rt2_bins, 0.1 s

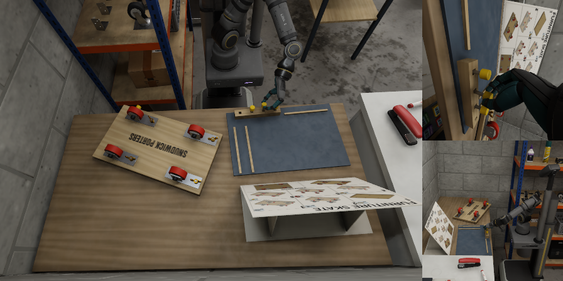R 419 148 72, 17 -69 -70, 97 25 -1, 14, tips 13 25 104, 20 52 105, 5 52 105. Base. Camera 973 -34 890, -44 -4 -90, 1 100 -5

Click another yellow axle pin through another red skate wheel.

0 132 123 141 133 130 123 255 128 127 128 128 128 128 128 128 129 128 128 128
